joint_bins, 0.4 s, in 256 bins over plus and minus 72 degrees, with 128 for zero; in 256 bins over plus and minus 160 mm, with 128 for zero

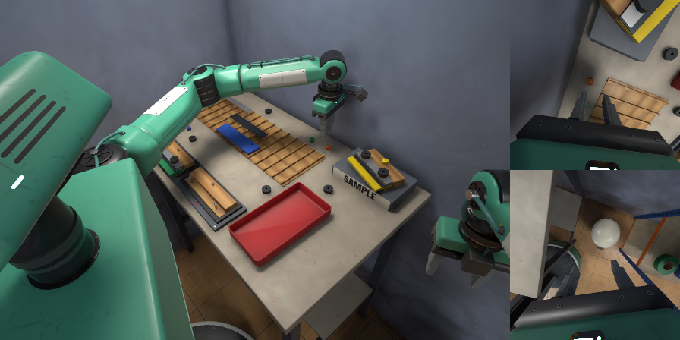R joints 108 34 -104 96 -76 85 15, 605 -151 119, 0 -1 -100, 70 -71 1, 61. L joints 88 49 -82 79 88 -97 -34, 681 374 79, -1 -1 -100, -89 -45 1, 29. Torso joints 550. Base. Camera 216 -269 652, 23 69 -68, 92 -39 -9

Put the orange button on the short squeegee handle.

128 128 128 128 128 128 128 140 127 125 125 123 127 132 131 68 128 128 128 128
